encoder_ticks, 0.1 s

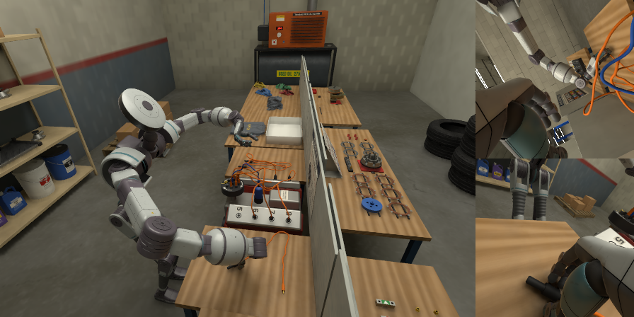R joints 118 50 -123 85 -45 74 70, 624 -309 22, -10 -3 -99, -63 78 4, 35, tips 21 30 153, 34 86 155, 9 86 154. L joints 75 79 -40 124 -36 32 42, 646 211 452, 86 -49 -15, 49 87 0, 44, tips 21 -26 153, 34 -91 154, 9 -91 154. Torso joints 459. Base. Camera 809 -1121 1148, -16 84 -52, 99 16 -4
3391,2618,649,3019,1538,2891,2840,35,21,30,153,34,86,155,9,86,154,2901,2951,1595,3459,1639,2410,2531,44,21,-26,153,34,-91,154,9,-91,154,459,0,0,2048

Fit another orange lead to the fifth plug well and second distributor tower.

3382,2615,649,3012,1537,2888,2834,35,21,30,153,34,86,155,9,86,154,2903,2949,1594,3458,1636,2410,2534,44,21,-26,153,34,-91,154,9,-91,154,459,0,0,2048
